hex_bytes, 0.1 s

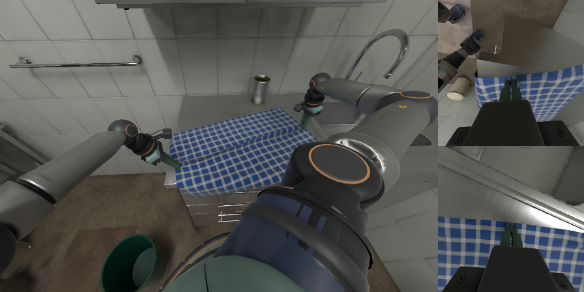R 414 471 553, 16 98 6, 36 -1 -93, 3. L -163 470 324, 40 90 16, -37 0 93, 2. Head -48 48. Camera 1396, 0 74 67, 100 0 0

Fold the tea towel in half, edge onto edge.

80C83D77387C7C1806F887D47E67797F6806804F92800800
